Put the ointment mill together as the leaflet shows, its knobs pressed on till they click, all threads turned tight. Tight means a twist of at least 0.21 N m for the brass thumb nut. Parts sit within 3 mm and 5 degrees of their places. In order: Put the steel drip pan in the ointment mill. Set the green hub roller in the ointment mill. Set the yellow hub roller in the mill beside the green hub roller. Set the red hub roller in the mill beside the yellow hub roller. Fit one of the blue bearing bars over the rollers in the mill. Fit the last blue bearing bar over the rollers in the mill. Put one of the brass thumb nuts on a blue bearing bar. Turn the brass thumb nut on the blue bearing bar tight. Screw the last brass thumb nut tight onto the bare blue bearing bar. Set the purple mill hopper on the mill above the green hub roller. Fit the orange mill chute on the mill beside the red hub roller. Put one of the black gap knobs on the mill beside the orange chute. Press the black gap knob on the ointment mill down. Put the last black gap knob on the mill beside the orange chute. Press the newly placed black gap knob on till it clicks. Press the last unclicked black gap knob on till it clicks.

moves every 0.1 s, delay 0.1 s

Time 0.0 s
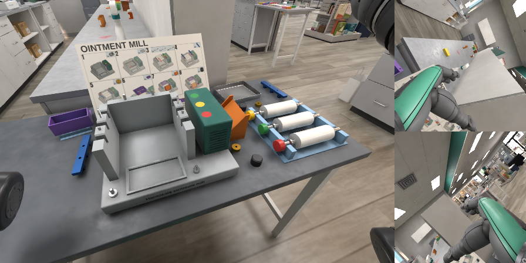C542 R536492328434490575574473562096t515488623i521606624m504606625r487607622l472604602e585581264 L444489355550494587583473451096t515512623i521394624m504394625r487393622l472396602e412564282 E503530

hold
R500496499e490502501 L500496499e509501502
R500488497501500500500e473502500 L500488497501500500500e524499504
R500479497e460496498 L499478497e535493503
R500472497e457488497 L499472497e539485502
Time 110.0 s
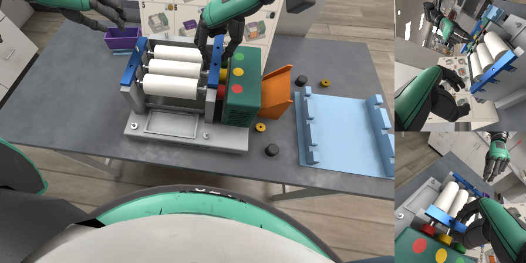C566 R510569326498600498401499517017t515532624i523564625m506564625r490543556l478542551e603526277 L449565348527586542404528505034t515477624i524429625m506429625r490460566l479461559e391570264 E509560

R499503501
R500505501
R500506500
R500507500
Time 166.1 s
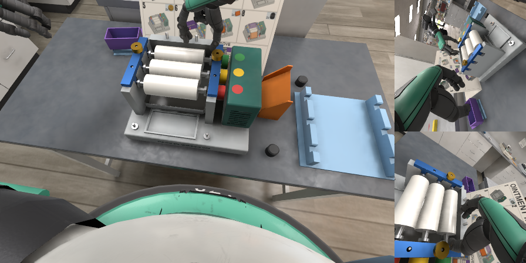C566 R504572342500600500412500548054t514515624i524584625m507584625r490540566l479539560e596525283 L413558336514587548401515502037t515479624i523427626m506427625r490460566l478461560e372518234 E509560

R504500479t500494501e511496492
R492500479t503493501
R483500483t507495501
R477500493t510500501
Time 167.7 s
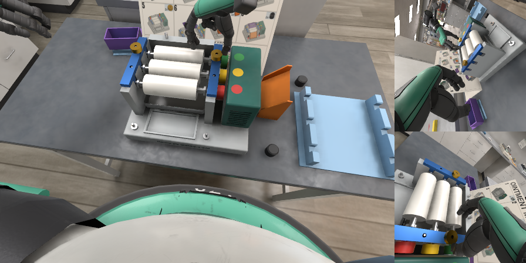C566 R504572335500600500412500548065t508504624i524584625m507584625r490540566l479539560e597524281 L412557336514587548401515502037t515479624i523427626m506427625r490460566l478461560e372518234 E509560

R477500504t508504501
R484500515t504507500
R494501521t500508500
R507501520t496508500
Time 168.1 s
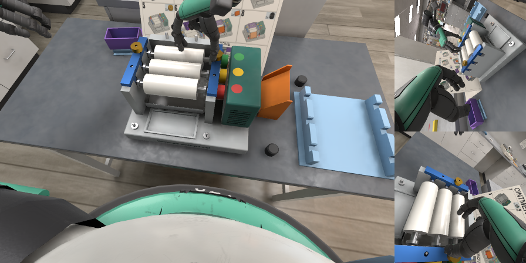C566 R498572338501600500412501548065t522504624i524584625m507584625r490540566l479539560e592524286 L413558336514587548401515502037t515479624i523427626m506427625r490460566l478461560e372518234 E509560

R517501515t492507500e505500497
R522501505t492503500
R522500495t492498500
R516501483t494493501
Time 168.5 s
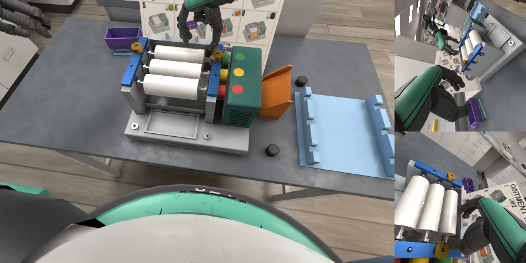C566 R504572342500600500412500548052t516518624i524584625m507584625r490540566l479539560e596524283 L413558336514587548401515502037t515479624i523427626m506427625r490460566l478461560e372518234 E509560

R509501478t498491501
R503500482t502491501
Rt505493500
Rt504498500
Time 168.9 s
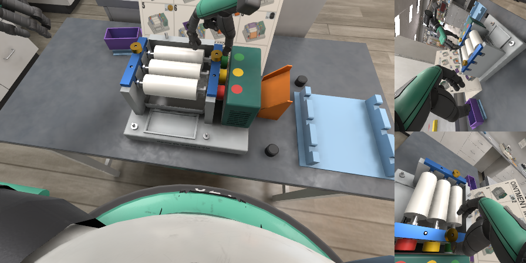C566 R507572335500600500412500547061t512509624i524584625m507584625r490540566l479539560e600524280 L413557336514587548401515502037t515479624i523427626m506427625r490460566l478461560e372518234 E509560

Rt503501500
hold
hold
R504501498500489500500i500499500
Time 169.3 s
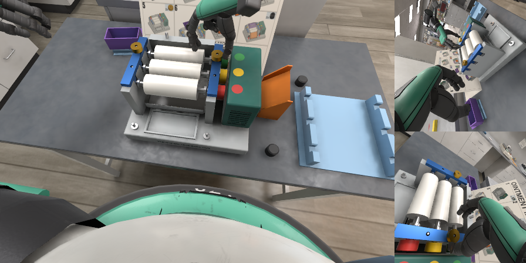C566 R507572335500600500412500548061t515508624i524584625m507584625r490540566l479539560e600524280 L413558336514587548401515502037t515479624i523427626m506427625r490460566l478461560e372518234 E509560

R507503496500478500500t501511500i499494500m500495500r500500499l500500499
R509504495500473500500t502528496i499486499m499487498r500500497l500500497
R509504496499472500500t502535492i498482498m499482496l501500497
R506503497499471500500t499496500i500499500m500499500r500500501l500500501e490507507
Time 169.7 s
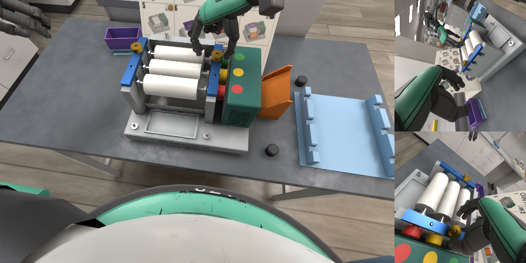C566 R510573334500600500402500521036t516524624i523574625m506575624r490540564l478539558e599529280 L413558336514587548401515502037t515479624i523427626m506427625r490460566l478461560e372518234 E509560

R501501498500471500500t499496501i501503501m501504502
R498500499500471499500t498492502i501506501l500500502
R499500500500471499500t499498501i501501501m500500501
R500500500500471499500t500497500m500498500
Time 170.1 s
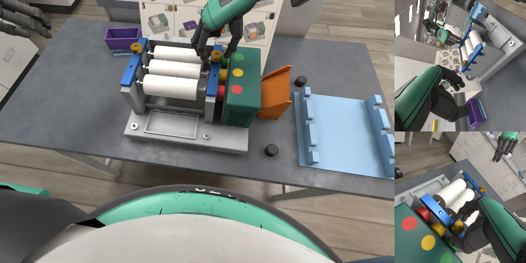C566 R511574333500600500402500480038t515522624i524575625m507576625r490540566l478539559e593531285 L413558336514587548401515502037t515479624i523427626m506427625r490460566l478461560e372518234 E509560

R501500500500471500500t500499500i500498500
R500500500500471500500t500503500e475498513
R499500500499471499500t501511499i499495499m500497499r500501499l500500499
R499499500500472499500t500501500i500499500m500499500r500500501l501500500
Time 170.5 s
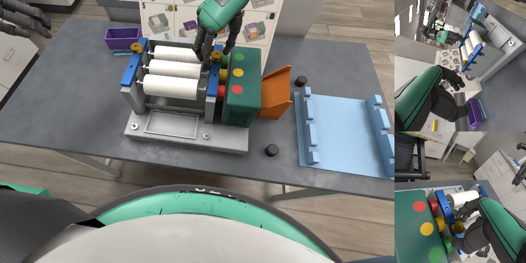C566 R511574333500600500418500442036t515522624i524573625m507574625r490540566l479539559e582531290 L413558336514587548401515502037t515479624i523427626m506427625r490460566l478461560e372518234 E509560

R500499500500474499500t501511498i499493499m500493499r500500499l501500499
R500499500500483500500t502525491i499485496m499486496r500500497l501501498
Rt505542479i498476492m499478491r500500497l500500497
R499500498500498500500t505544475i498478492m499481491r500500497
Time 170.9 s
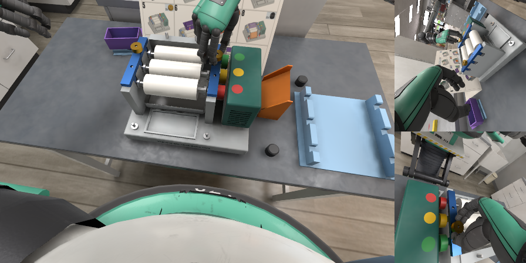C566 R511574333500600500439500421020t517530623i523565624m506565623r490540564l479540558e576531292 L413558336514587548401515502037t515479624i523427626m506427625r490460566l478461560e372518234 E509560

R499499498500503499500t505545474i497476491m499480491r500500497l500500498
R499499498500517499500m499479491l501501498e516499495
R499500499501532500500r500500497l501501498
R499500499501540501500t507545473l500501498
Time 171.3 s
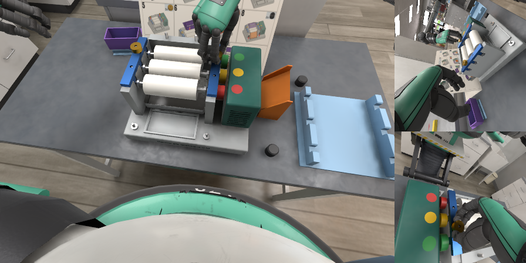C566 R511574333501600500429500430016t515532623i527561624m505563623r490540561l479540555e581531290 L413558336514587548401515502037t515479624i523427626m506427625r490460566l478461560e372518234 E509560

R499500498501542501500t509543474i493480491m501482491r500501497l500500498e538500482
R498500499500542501500t510541477i492481492m501483492l500500498
R498499499500539501500t510539479i492482492m500483492l500501498
R498499499500526501500t510537481i493482493m499484493r500501499
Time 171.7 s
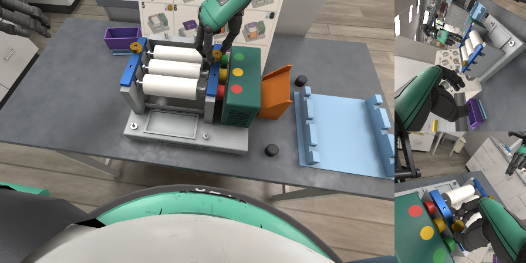C566 R511574333501600500402501479016t513532623i526562624m506563623r490541558l479540552e594531284 L413557336514587548401515502037t515479624i523427626m506427625r490460566l478461560e372518234 E509560

Rt509536481i496481492m500486493
R498500500500503501500t508536482m501486494r499501499
Rm501487494r499501499
Rt506537481i496480492m501486494
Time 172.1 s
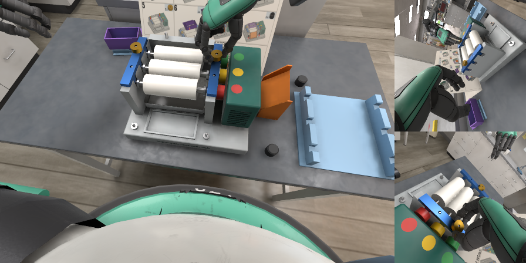C566 R511574333500600500400500495017t516532623i525564625m505562623r490542557l478541551e596530282 L413557336514587548401515502037t515479624i523427626m506427625r490460566l478461560e372518234 E509560

R498499499501503500500
R498499499500517500500e510492493
R498499498500531500500i494479491r500501499
R498499498501540501500
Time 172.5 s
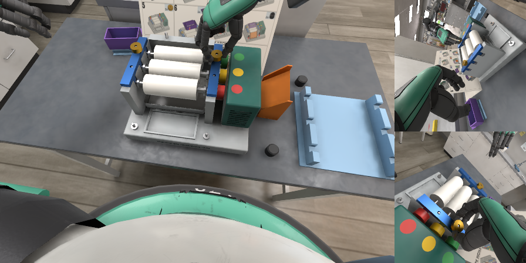C566 R511574333501600499400501509016t515532623i526563625m506563624r490542556l478541551e600528280 L413558336514587548401515502037t515479624i523427626m506427625r490460566l478461560e372518234 E509560

R498499499501542501500t508536482m500486494
R498499499501542501500
R497499500501539501500t508538480m500486493e503484497
R497499500501526501500
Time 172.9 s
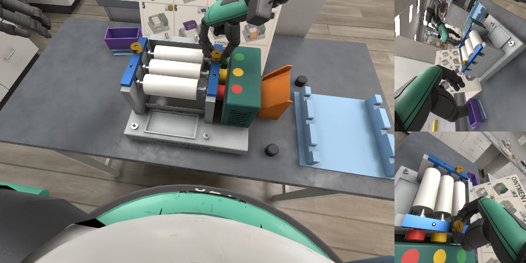C566 R511574333501600500421501562018t516531623i523565625m506562624r490543556l478541551e603522277 L413558336514587548401515502037t515479624i523427626m506427625r490460566l478461560e372518234 E509560

Rt506539479m500486493
hold
hold
R498499500500517501500
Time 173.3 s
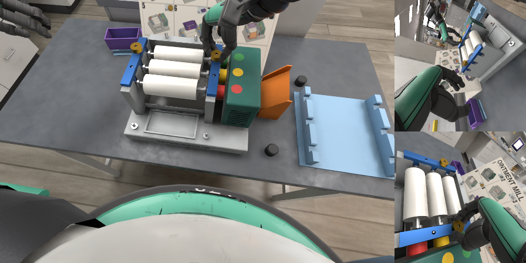C566 R511574333501600500432501573017t516531623i523565625m505562623r490543556l478541551e603521277 L413558336514587548401515502037t515479624i523427626m506427625r490460566l478461560e372518234 E509560

R498499500500533501500
R498499501501541501500t507540478i497477490
R498499501501542501500e480492515
R499499501501542501500
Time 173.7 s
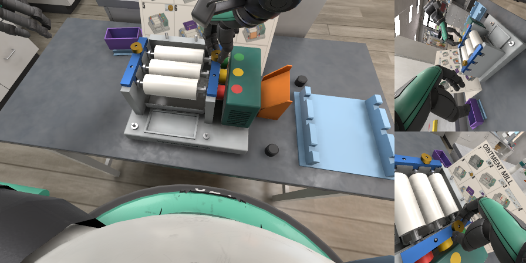C566 R511574333501600500468500595017t514532623i522565625m505563624r490543556l478541551e598519281 L413558336514587548401515502037t515479624i523427626m506427625r490460566l478461560e372518234 E509560

R499499502501540500500t511540478m500484492
R500499502500527500500t513541478i499476490m500483492
Rt514542476i500476490
R499499501t516542476i498476490
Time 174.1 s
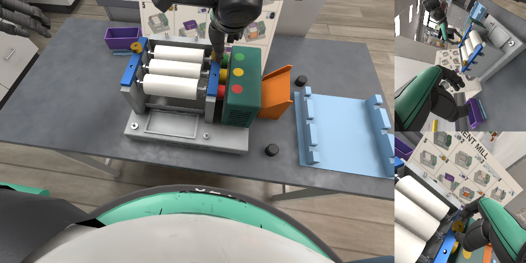C566 R511574333501600500512500599016t510532622i524564624m506562623r490543556l478541551e591518286 L413557336514587548401515502037t515479624i523427626m506427625r490460566l478461560e372518234 E509560

Rt515540478m499485493
R498499501501503500500t515539479i497478490m499486493
R499499501501513500500
R500499501500523501500t516540478i500478491e482497509
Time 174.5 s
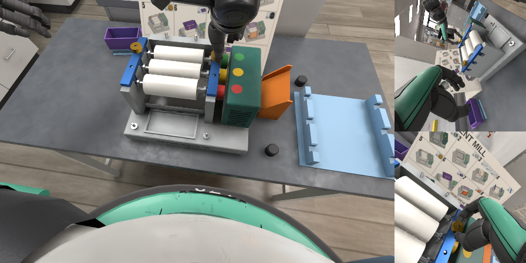C566 R511574333501600500515500599017t510532623i521564624m507562623r490543556l478541551e589518287 L413557336514587548401515502037t515479624i523427626m506427625r490460566l478461560e372518234 E509560

R500499501500530501500
R499499501500532500500
R499499501501532500500t519539478e471495511
R500498501501530500500e473482507
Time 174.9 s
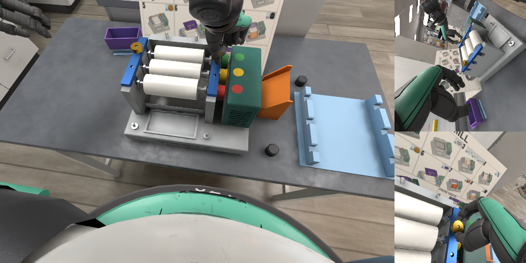C566 R511574333501600499551500586016t507533622i522564624m508563623r490543556l478541551e579518291 L413558336514587548401515502037t515479624i523427626m506427625r490460566l478461560e372518234 E509560

R500498501501520500500
R500498501500510500500
Rt522538479m498485493
hold
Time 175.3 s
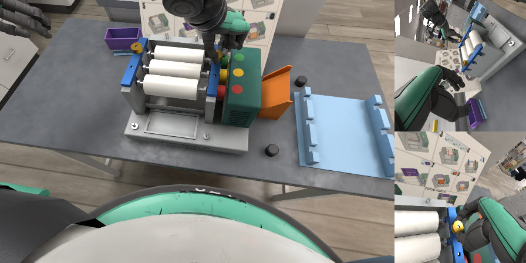C566 R511574333501600500569499572015t507533622i522564624m507562623r490543556l478541551e575514292 L413558336514587548401515502037t515479624i523427626m506427625r490460566l478461560e372518234 E509560

R499498501500503501500
R497498503501511501500t519536480m499493496e490495502
R496498505501521501500t517534481m499497499e480488503
R496498506501527501500t517533483m500500501e475482502
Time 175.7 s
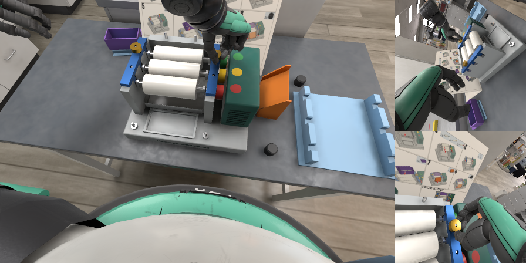C566 R511574332501600499575500566010t512534622i521564624m506554620r490543556l478541551e571512293 L412557336514587548401515502037t515479624i523427626m506427625r490460566l478461560e371518235 E509560

R496498506501527501500t518532483m500501501e475482501
R497498506501518501500t509529486i500484494m500497498e483487500
Rt509527488i500485495m500497498e493496500
R498498506501503501500t511524489
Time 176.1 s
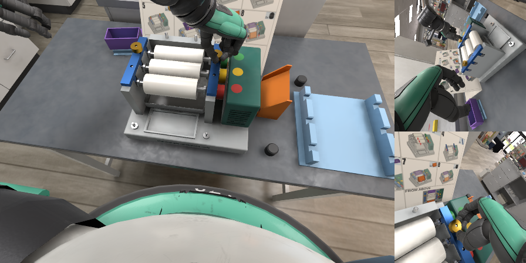C566 R512574332501600499591499542007t507537621i523564624m505555620r490543556l478541551e565507293 L413557336514587548401515502037t515479624i523427626m506427625r490460566l478461560e372518234 E509560

Rt512525490i498484495m500495499
Rt512525490i498482495m500494499
hold
Rt511515495i498489497m501500500r500499502l500500501
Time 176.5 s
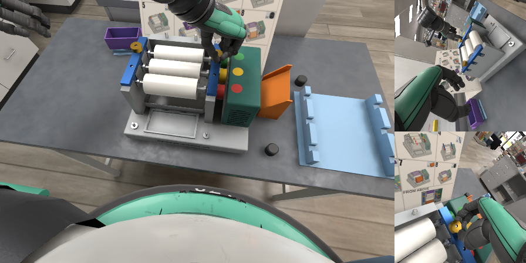C566 R512574332501600500592499540005t505539621i524563625m506554621r490543556l478541551e565508293 L412557336514587548401515502037t515479624i523427626m506427625r490460566l478461560e372518234 E509560

R497499506t510497501i499501499m500511502r500498506l500499503
Rt510484503i500509500m500518504r500499506l500499505
Rt510482503i500510500m500518504r500499508l500499504
Rt512483503r500499505
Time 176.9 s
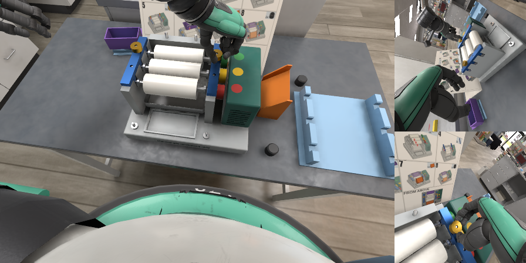C566 R511574333501600500592499540030t512525624i524570625m506570625r490541563l478540556e565507293 L413557336514587548401515502037t515479624i523427626m506427625r490460566l478461560e372518234 E509560

Rt505492501i500503500m500503500l500500502
Rt500499500
Rt498502500r500500501l501500502
Rt498503500
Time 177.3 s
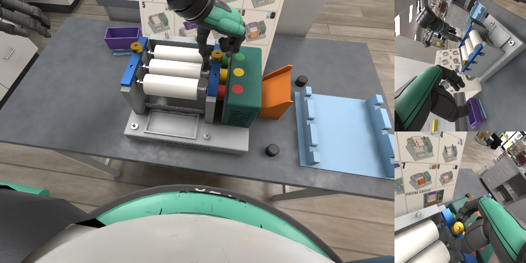C566 R511574333500600500592500540039t516519625i524573625m506573625r490540566l478540558e565507293 L413557336514587548401515502037t515479624i523427626m506427625r490460566l478461560e372518234 E509560

hold
Rl500499501
hold
R500500499500497500500
R501500499500484500500
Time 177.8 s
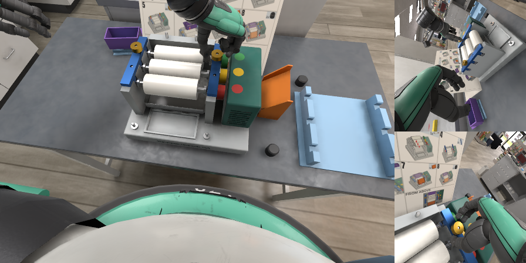C566 R511574333500600500591500541037t515521625i524573625m506573625r490540566l478539559e565507293 L413557336514587548401515502037t515479624i523427626m506427625r490460566l478461560e372518234 E509560

R501500500500470500500t500502500i500498500m500498500
R501500500500462499500t500506499r500500499l501500500
R501500499500461499500t501515497i499494499m500494498r500500497l501500498e528492490
R500499499500461500500t500503499i500499500m500499500r500500499l501500500
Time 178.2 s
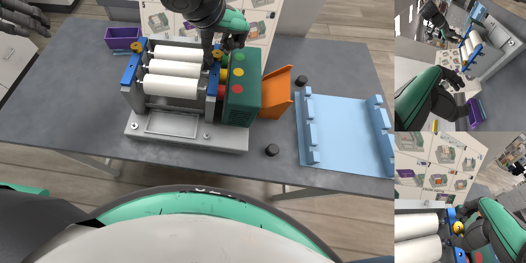C566 R511574333501600500562499578029t515526624i524570625m506570625r490540565l479539559e575505290 L413557336514587548401515502037t515479624i523427626m506427625r490460566l478461560e372518234 E509560

R500499500499463500500t500497500i500499500m500499500r500500501l500500501
R501499501500476500500i500495501m500495501
R501500500t500502500i500499500m500499500
Rt501521495i499491498m500492497r500500498l500500498
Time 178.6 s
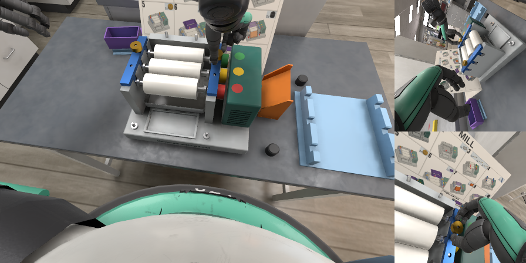C566 R511574333501600500531500595027t516524624i524566626m506566625r490540566l479539560e583504286 L412557336514587548401515502037t515479624i523427626m506427625r490460566l478461560e372518234 E509560

R500500500500500500500t499501500i500497500m500499500r500500499l501500500
R500499500t499496501i500499501m500497501r500500501
Rt501509498i500496499m500498500r500500501l500500501
Rt503530489i498486495m500488495r500500497l500500498
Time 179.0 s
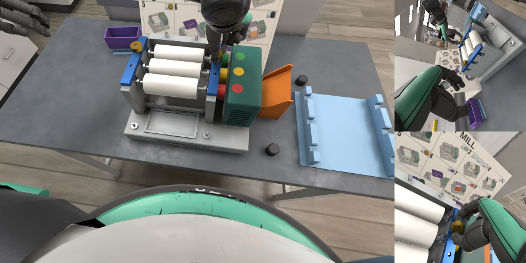C566 R511574333501600500531500595022t515527624i524565626m506563625r490540566l479539559e584504286 L413557336514587548401515502037t515479624i523427626m506427625r490460566l478461560e372518234 E509560

R500500500t505539482i497481493m499484492r500500497
Rt505539481i497481492m499484492r500500497l501500497
R500499501500502500500t506540479i497479491m499483491r500500497l501501497e497496500
R500499501500512500500t508544475i497476490m500481490e488496504
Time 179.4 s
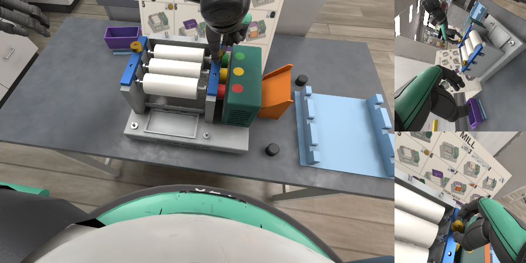C566 R511574333501600500532500595017t514531623i523564625m505562624r490540562l479539556e583504286 L413557336514587548401515502037t515479624i523427626m506427625r490460566l478461560e372518234 E509560

R501499501500523500500t509545473i497475489m500481489r500500497l500500498
R501500501500529500500t509544475i498476490m500481490r500500497l500500498
R501500500500530500500t511542476i500477490m502482490l500500498
R502499500500531500500t513541477m505489494r500501497l500501498e476504508
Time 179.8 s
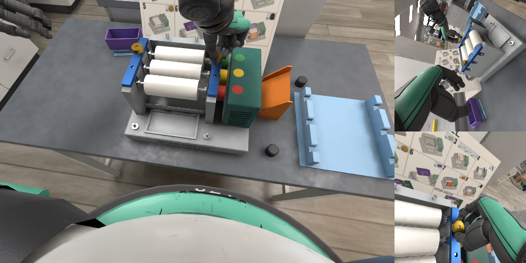C566 R511575333501600500562500578013t508533622i523564625m501557622r490540559l479540553e575506290 L413558336514587548401515502037t515479624i523427626m506427625r490460566l478461560e372518234 E509560

R501499501500531500500t513537481i498479491m504491495
R500499502500531500500t514533484i497482493m501490495l500501499
R499499501501528500500t516531486m500492496r500501499l500501499
R499499502501519500500t517528488i496484494m500493497
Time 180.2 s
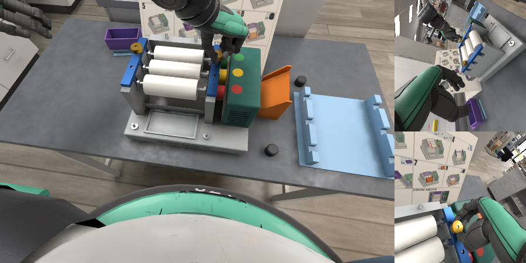C566 R511575333501600500588499547011t506535621i524562624m506558622r490541557l478541552e567508293 L413558336514587548401515502037t515479624i523427626m506427625r490460566l478461560e372518234 E509560

Rt518526489i497485495r499501499
Rt519524490i498486495m500494498r499501499
Rt512523491i499489496m500494497r499502499
Rt512521492m500495497r500501500
Rt511514496i498494498m500499499r500500502l500500501
Rt510498501i499503500m500507502r500498506l501498505
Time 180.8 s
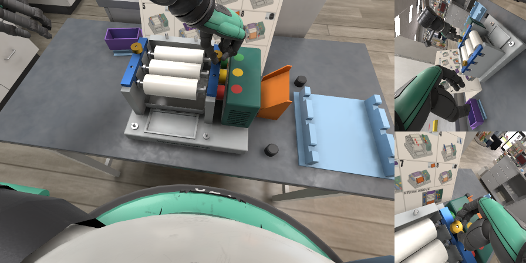C566 R511575333501600500591499541011t505535621i524562624m506559622r490543556l478542551e565509294 L413558336514587548401515502037t515479624i523427626m506427625r490460566l478461560e372518234 E509560

Rt510487503i500509501m500513503
Rt511485503i500510501m500513503r500498507l501498506
Rt512487502
Rt504494500i500503500m500503500
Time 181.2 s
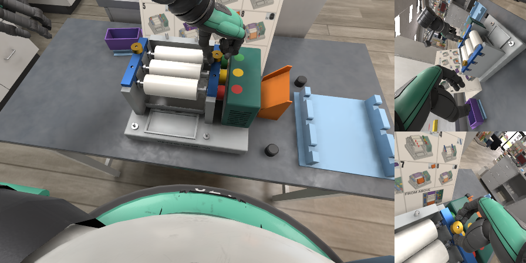C566 R511575333501600500592499540035t514522624i524572625m506572625r490540564l479539557e565509293 L413558336514587548401515502037t515479624i523427626m506427625r490460566l478461560e372518234 E509560

Rt500499500r500500502l500500502
Rt498502500l500500501
R500499499
Re499495499
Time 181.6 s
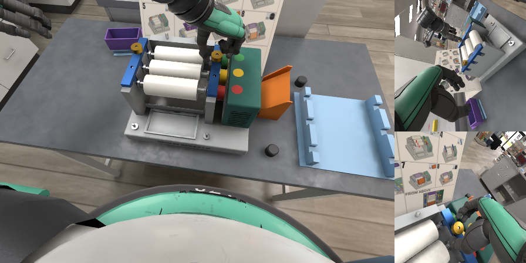C566 R511575333501600500592499540039t516520624i524573625m506573625r490540566l479539560e565509293 L413558336514587548401515502037t515479624i523427626m506427625r490460566l478461560e372518234 E509560

hold
hold
R500485500e499486496 L504506511498491499500t500502500i500498500m500498500
R504472499500498500500e502475492 L508513523496483499500t500503500i500497500m500497500
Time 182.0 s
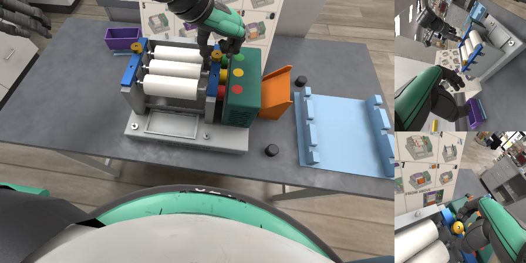C566 R511574333501600500591499540038t515521624i524573625m506573625r490540566l479539560e565506293 L413558336514587548401515501037t515479624i523427626m506427625r490460566l478461560e372518234 E509560

R520470496500489498500e521473487 L512518532495477498500t500505500i500496500m500496500
R540478493500479495500e542475480 L512520535494475498500t500502500i500498500m500498500
R552483492501474493500e556476472 L513518536494474498500t500505500i500496500m500496500
R556488490500472493500e558484467 L514519536494474499500t500502500i500498500m500498500
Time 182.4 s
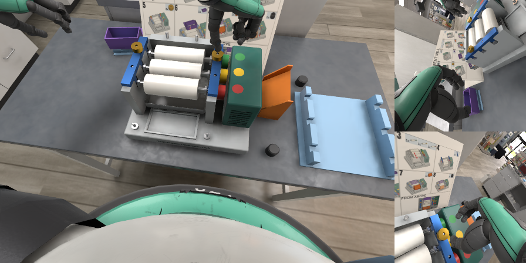C566 R522563331505600501582495557038t515521624i524573625m506573625r490540566l479539560e579495284 L417565349502591542406516469044t515483624i524423626m506423625r490460566l478461560e372519244 E509560

R555490490500471492500e562492461 L513519536495474499500t500506500i500495500m500495500
R554490490500471492500e563499454 L512519537495473498500t500502500i500498500m500498500
R553490490501472492500e561507448 L511519537495473498500t500506500i500494500m500494500
R554490490501472493500e560515438 L512519538495473498500t500502500i500498500m500498500
